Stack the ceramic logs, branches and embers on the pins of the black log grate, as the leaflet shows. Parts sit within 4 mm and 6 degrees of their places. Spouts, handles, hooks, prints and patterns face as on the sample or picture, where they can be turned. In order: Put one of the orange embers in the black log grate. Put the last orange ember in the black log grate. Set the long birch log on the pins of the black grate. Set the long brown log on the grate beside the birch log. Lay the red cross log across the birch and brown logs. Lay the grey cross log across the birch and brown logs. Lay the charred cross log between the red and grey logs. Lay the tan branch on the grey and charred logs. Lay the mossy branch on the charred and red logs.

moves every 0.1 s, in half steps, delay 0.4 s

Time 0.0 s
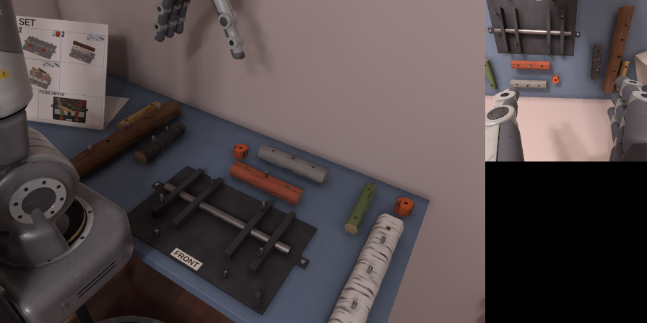C539 R479573440500600500417500556152t500408676i530590678m500590678r470590678e431491355

hold
B495500501
B482500504
B466500507
B456500510
B456500510
B465500509
B481500505
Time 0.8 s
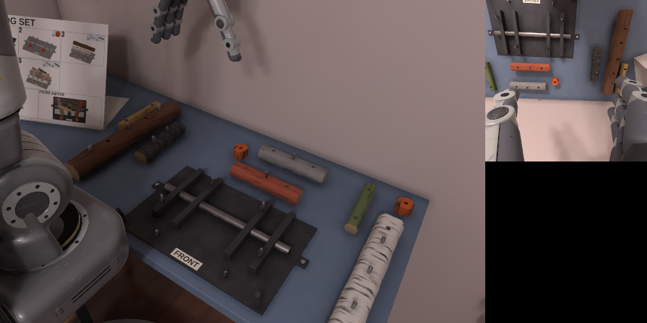C539 R474573435500600500416500555152t500408676i530590678m500590678r470590678e426491349

hold
hold
hold
hold
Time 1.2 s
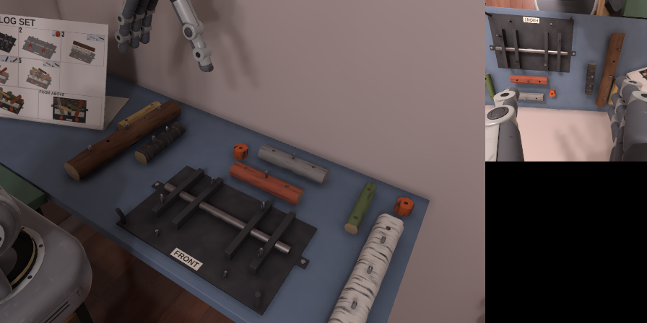C539 R463573423500600500415500553152t500408676i530590678m500590678r470590678e418491338

hold
hold
R512514507499506502500t500505500i500495500m500495500r500495500
R526532515499512502500t500512500i500488500m500488500r500488500
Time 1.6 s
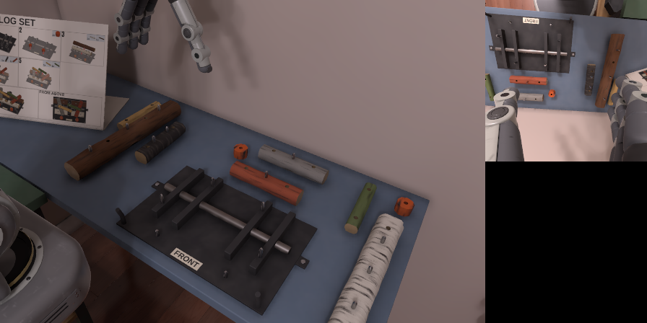C539 R463573424500600500415500553152t500408676i530590678m500590678r470590678e418491337

R546564532498522503500
R561594543497532505500t500510499i500490499m500490499r500490499
R568612547496534507500t500508499i500490499m500490499r500490499
R566614546497534505500t500507500i500489500m500489500r500489500
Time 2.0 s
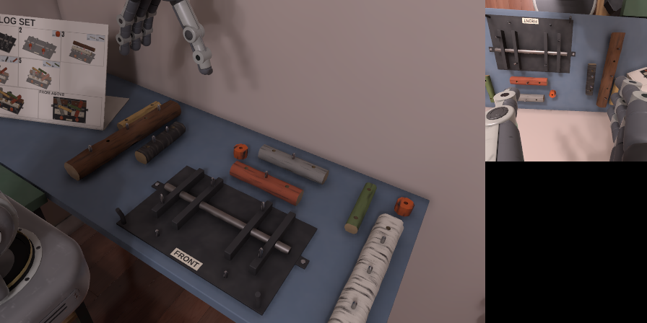C539 R466576425499600499418500557149t500413677i530585679m500585679r470585679e420492340

R564614542497534505500t500506500i500488500m500488500r500488500
R561614543499534506500t500507500i500487500m500487500r500487500
R563614544501532505500t500507500i500488500m500488500r500488500
R565614543501532505500t500508499i500488500m500488500r500488500
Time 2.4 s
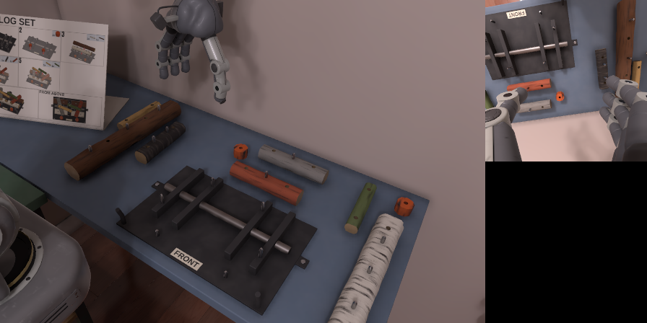C539 R480599435494600496434499575124t500424676i530571678m500571678r470571678e437498357

R565612543500534504500t500509499i500488500m500488500r500488500
R563608544501534505500t500509499i500488500m500488500r500488500
R547582534502526504500t500510500i500488500m500488500r500488500
R532550521502516501500t500511500i500488500m500488500r500488500
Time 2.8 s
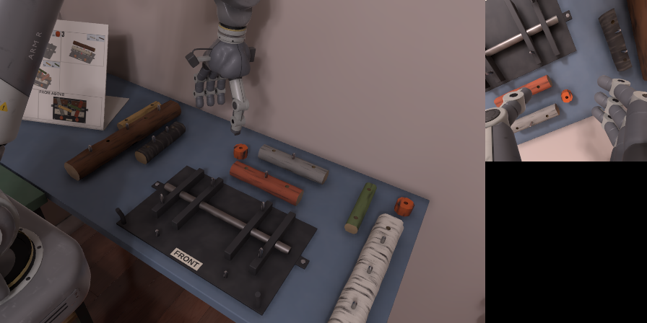C539 R493624444488599497455497589102t500431676i530557678m500557678r470557678e453512373

R516520509503508499500t500511500i500490500m500490500r500490500
Rt500511500i500495500m500495500r500495500
Rt500512500i500496500m500496500r500496500
Rt500512500
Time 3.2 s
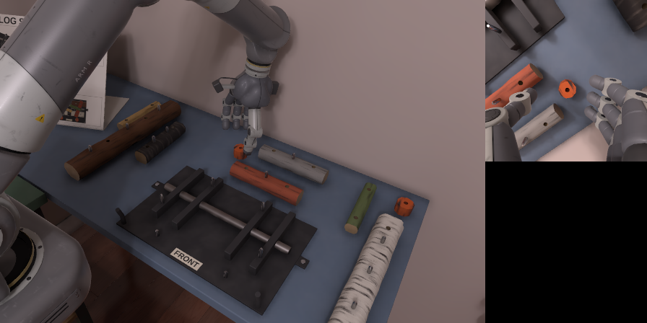C539 R503641451484599498473497596081t500440676i530544678m500544678r470544678e462525382

Rt500512500
Rt500504500i500496500m500496500r500496500
R500500500t500510498i500493499m500493499r500493499
R499510502t500502500i500499500m500499500r500499500
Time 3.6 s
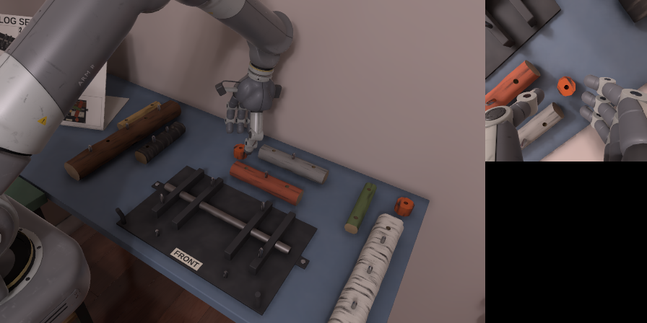C539 R505642452484599500475496597059t500454676i530536678m500536678r470536678e464527383

R496522502500502500500t500502500i500502500m500502500r500502500
R495534501
R493540500
R493536500
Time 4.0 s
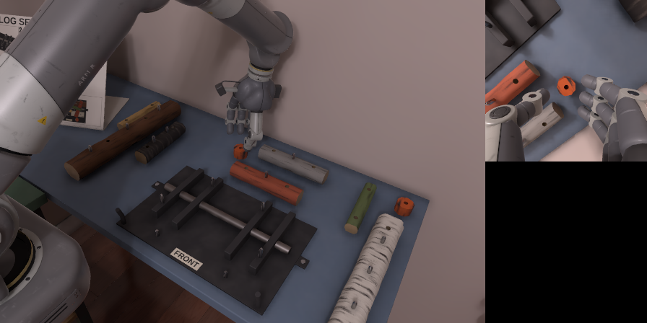C539 R505643452484599500475496597047t500462675i530532678m500532678r470532678e464527383

R496524500
R498510499
R500502500
hold
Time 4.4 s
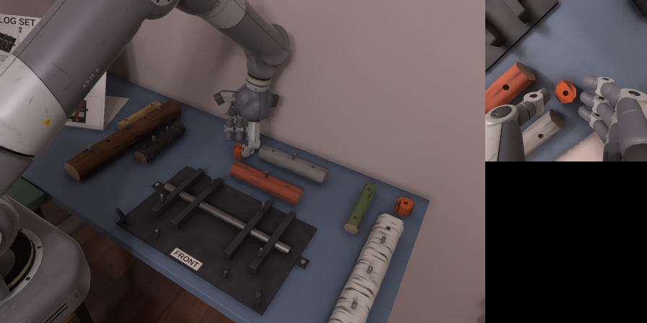C539 R503650452484599500476496597049t500462676i530535678m500535678r470535678e465530384

hold
R500500500t500504500i500495500m500495500r500495500
R500502500t500511500i500488500m500488500r500488500
Rt500511500
R500502500t500502500i500499500m500499500r500499500
Rt500507498i500499499m500497499r500499499
Rt500514495i500496498m500493497r500496498
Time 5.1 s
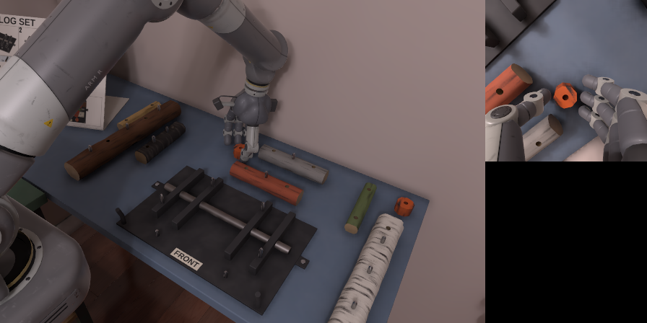C539 R503653452484599500476496597048t500463676i530534678m500534678r470534678e465531385

Rt500519493i500491497m500489496r500491497
Rm500488496
Rt500515495i500493498m500483495r500493498
R500490500t500513496m500480495
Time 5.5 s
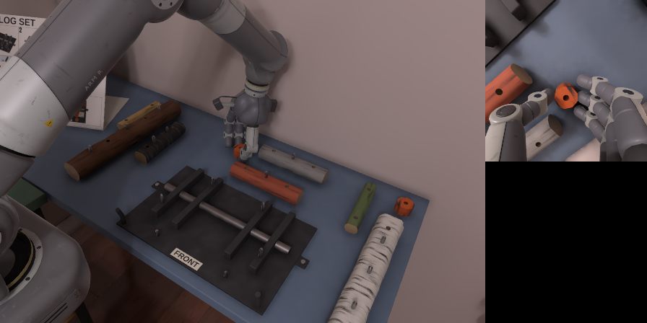C539 R503653452484599500476496597035t500470675i530526678m500528678r470526678e466531385

R498476499t500512497i500497500r500497500
R491448488500496500500t500511497
R482422471500488500500t500510497i500500501r500500501
R467416446500476500500t500510497m500483496
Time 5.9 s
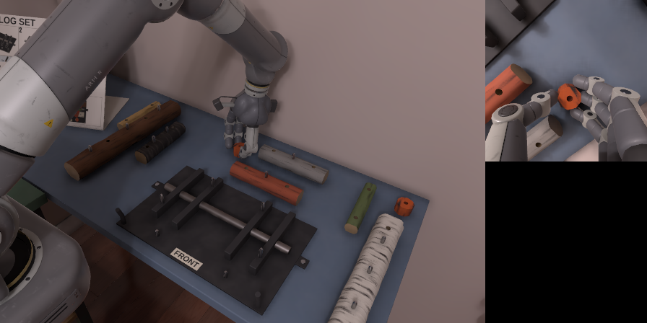C539 R503653452484599500476496597032t500476673i530518675m500532678r470518675e466531385

R454426424499464502500t500509498i500501501m500485497r500501501
R444450409499458502500t500507498i500502501r500502501
R438474401499454502500t500506499
R434492399497452501500t500505499i500502501m500487497r500502501
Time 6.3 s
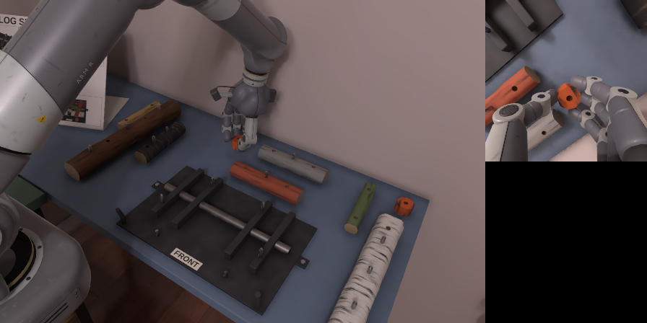C539 R500640448484599500469496595032t500476674i530516675m500531679r470516675e460520377

R435500397497452501500t500504499i500502501r500502501
R435502397497452501500t500504499i500502501r500502501
R435500397497452501500t500504499i500502500m500489497r500502500
R435500397499452502500t500503499i500502500r500502500
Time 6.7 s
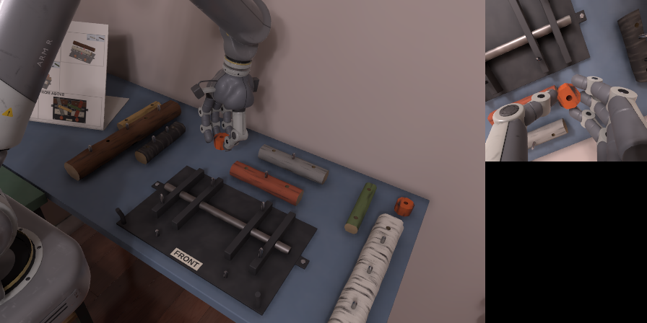C539 R489631431485599496444495583033t500475675i530517676m500531679r470517676e453508366

R434504399499450502500i500502500m500490498r500502500
R436518400497452501500m500488497
R439536406497456501500t500506498
R455556427497466501500t500507498i500499500r500499500
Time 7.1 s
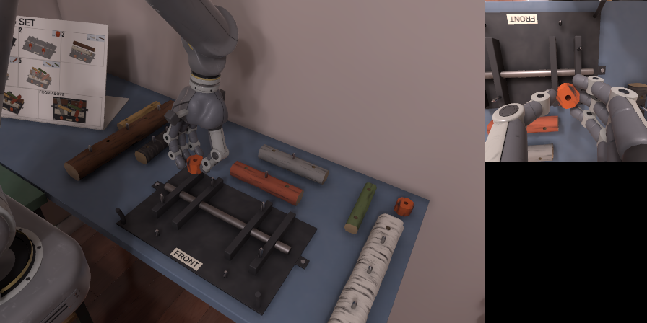C539 R475631408489599490418496558033t500473676i530519677m500530679r470519677e441498353

R470564452499478502500t500508498
R485550478499490502500t500509498m500488497
R497530494i500499500r500499500
R498512499t500508498
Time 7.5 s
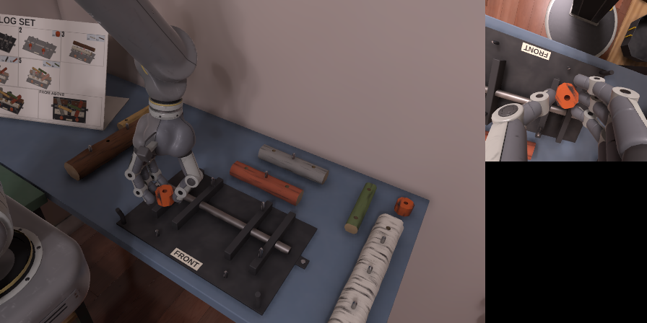C539 R462635386493599487403496525033t500472676i530521677m500528679r470521677e428493342

Rt500507498m500489497
Rm500490497
Rt500506498i500501500r500501500
R502500501t500505498
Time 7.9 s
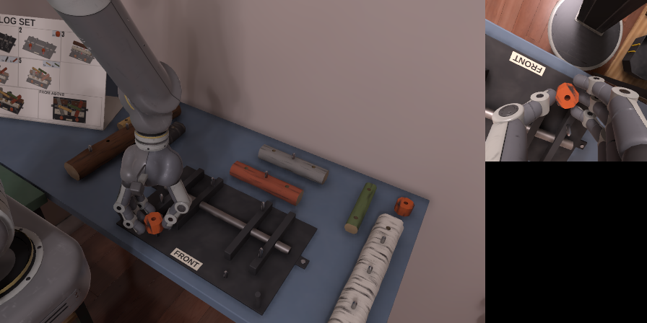C539 R458646380494599485401496515033t500473676i530520677m500529679r470520677e433494345

R504502500500498500500
R507506500500496500500m500489497
R505508499t500507498m500488497
R503510499t500508498i500499500r500499500
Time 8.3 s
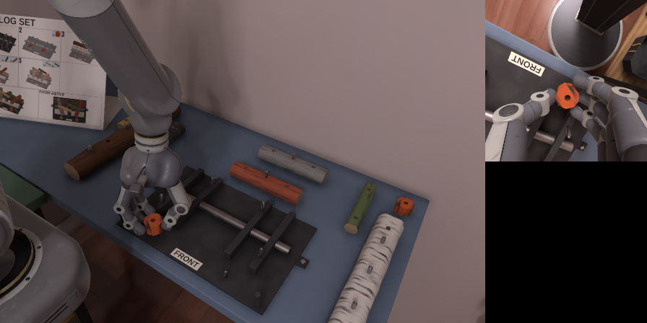C539 R458646380494599485401496515033t500472676i530520677m500529679r470520677e433495345

R500510500t500509498
R500508500
R500508500t500508498
R500508500t500507498m500489497
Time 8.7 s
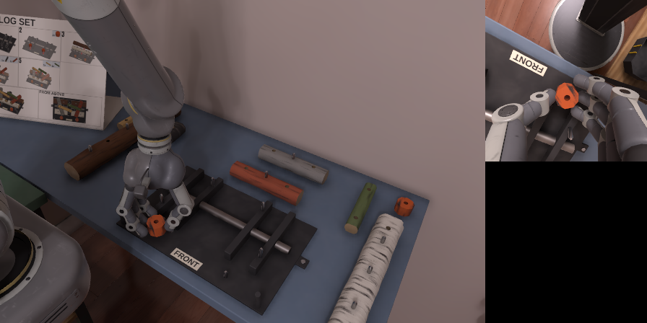C539 R459648380494599485401496513033t500472676i530520677m500528679r470520677e435495346

R500510500m500490497
R500510500t500506498
R501508498i500501500r500501500
R501508498t500505499m500489497
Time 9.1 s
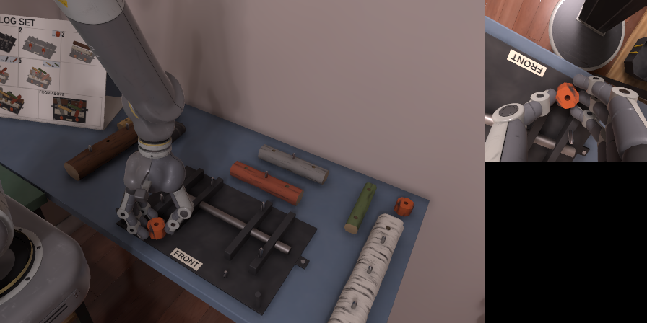C539 R459650380494599485401496513033t500473676i530519677m500529679r470519677e436496348

hold
hold
Rt500504499m500492498
R500500500t500502499m500497499
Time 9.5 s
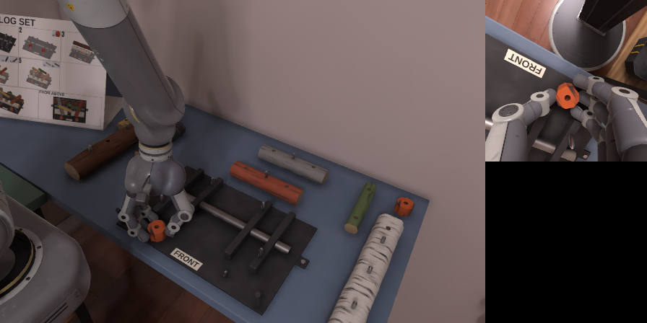C539 R459652379494599485401496513033t500473676i530520677m500529679r470520677e438497349

Rt500499500m500501500
R500496500t500498500i500502500m500502500r500502500
R501486503t500497500i500504500m500503500r500504500
R506470506t500496500i500505500m500504500r500505500
R525440512500504500500t500493500i500511501m500506500r500511501
R550418518503512499500i500510501m500503500r500510501
R584418523505520499500i500508501r500508501
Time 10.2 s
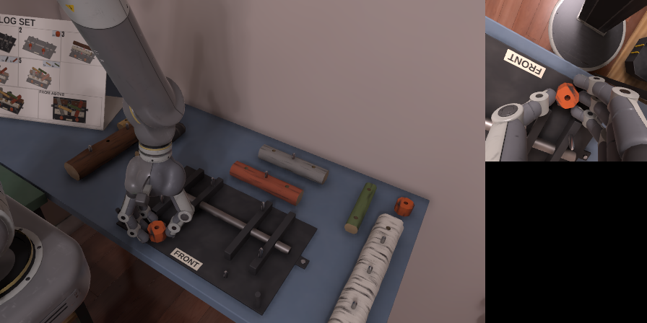C539 R459651380494599485401496513037t500471676i530521677m500531679r470521677e437496348

R609436524507528500500i500505500m500499499r500505500
R626464523507532500500
R633488518506534497500
R634502516507534495500
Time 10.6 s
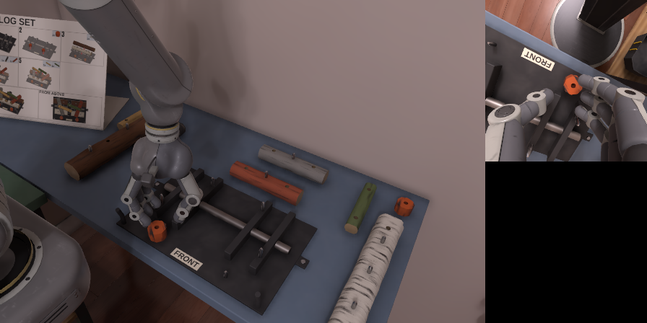C539 R466637383494599487402496519048t500465676i530531678m500536679r470531678e431493342

R634504516507534495500
R633504515507534495500
R632506517507534492500
R632506517508536491500
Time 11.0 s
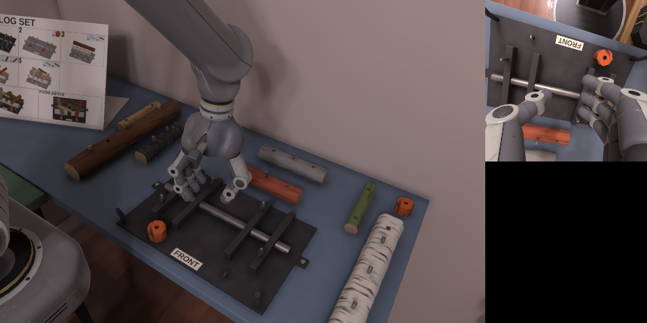C539 R490630387492599493408495539048t500464676i530534678m500534678r470534678e440496343

R632506517508536491500
R633506515507534492500
R633506518505534491500
R633506518506534490500
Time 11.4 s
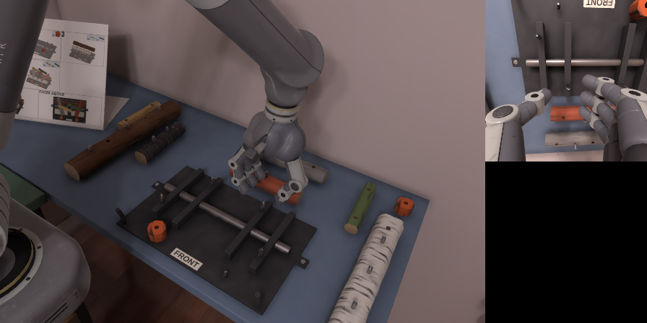C539 R523631391495600501423496564048t500464676i530535678m500534678r470535678e460506349

R631504518506534490500
R632506517504536489500
R629510517504534489500
R614520518503530490500
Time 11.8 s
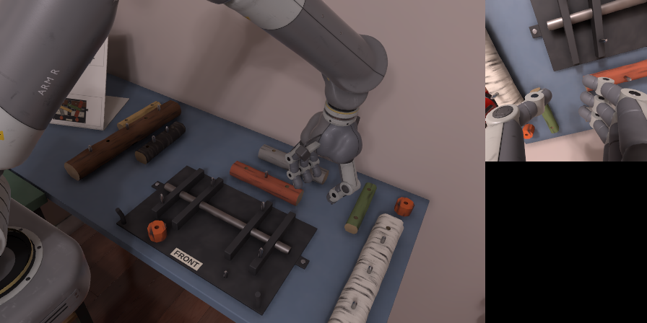C539 R552632395501600506442496582048t500464676i530535678m500534678r470535678e475518354

R598532515503524490500
R584536515502520492500
R566534511501516494500
R546530508501510494500
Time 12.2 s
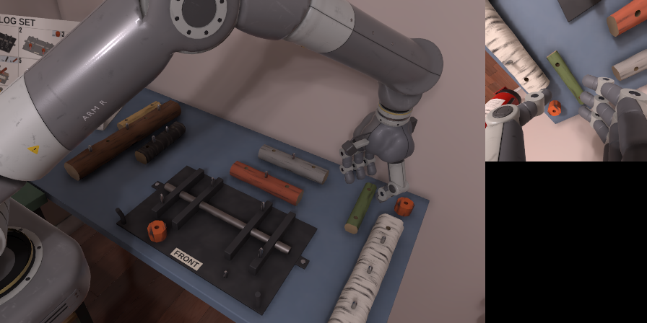C539 R577633399507599507462496592048t500464676i530535678m500534678r470535678e485532358

R523516504
R506504501
hold
hold
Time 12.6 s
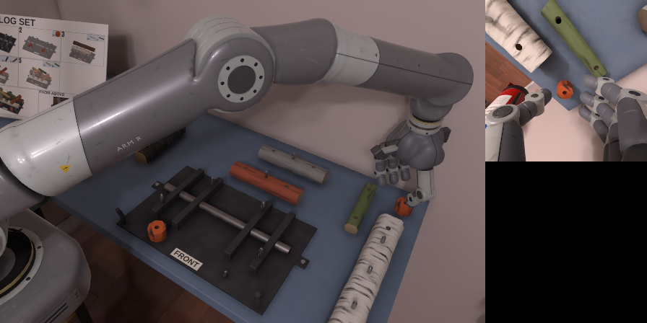C539 R596641401513599507478496597048t500464676i530535678m500534678r470535678e497556362

R500500500500502500500
R500500500t500499499i500501500m500501500r500501500
R502510501500498500500
R503526502500496500500t500499500
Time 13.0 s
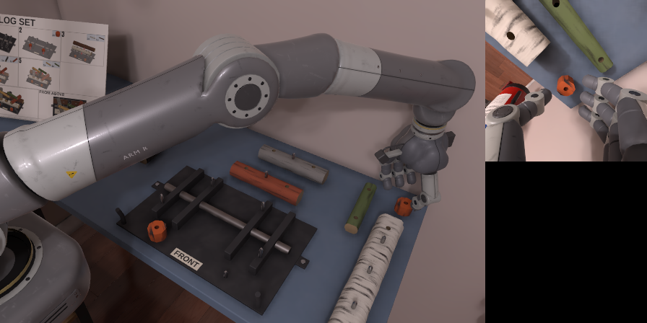C539 R598642402514599507479496598048t500464676i530535678m500534678r470535678e497557362

R505536503500496500500
R507540504
R505534503
R503524502
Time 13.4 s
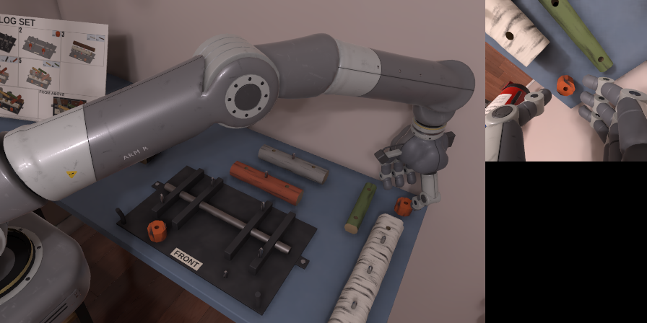C539 R598643402514599507479496598049t500463676i530535678m500535678r470535678e497558362

R502510501
hold
hold
R500500500t500502500i500499500m500499500r500499500
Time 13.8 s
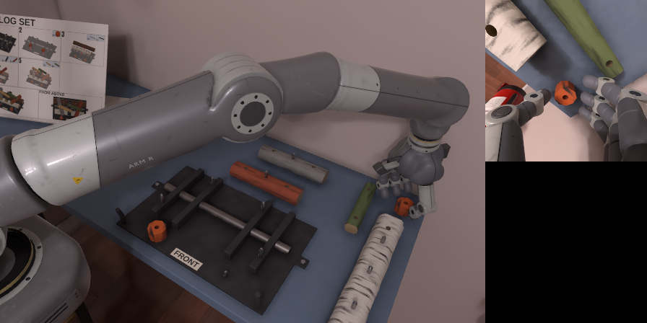C539 R599651403514599507477496597050t500462676i530535678m500535678r470535678e499564363

R500502500t500510500i500491500m500490500r500491500
Rt500512500i500489500m500488500r500489500
R500502500t500507500i500493500m500494500r500493500
Rt500506498i500499499r500499499
Rt500512496i500497499m500494498r500497499
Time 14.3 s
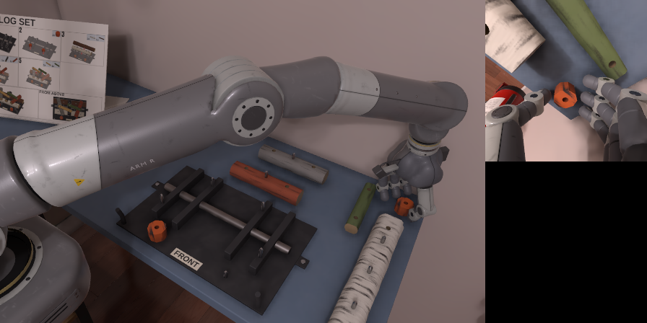C539 R600653403514599507477496597049t500463676i530535678m500535678r470535678e499565363

Rt500519493i500493498m500489497r500493498
Rm500488496
Rt500518494i500492498m500483495r500492498
Rt500515495m500480495
